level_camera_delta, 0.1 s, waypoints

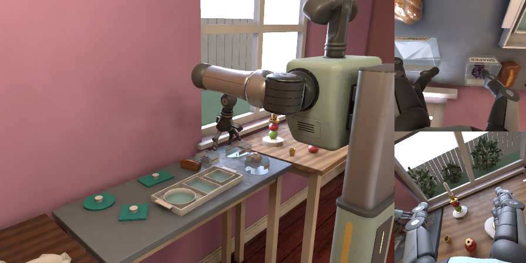R 669 356 1594, -61 7 79, 77 30 57, 126, tips 0 -75 145, 23 74 147, 0 74 147, -23 74 147. L 116 538 1483, -10 99 14, -72 3 -70, 83, tips 0 51 145, 23 -102 129, 0 -50 147, -23 -102 130. Base. Camera 631, 0 30 95, 100 1 0

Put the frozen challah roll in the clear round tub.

R499501499i500500500m500500500r500500500 L570500500505531502502t500502500i500500500m500499500 B500501500
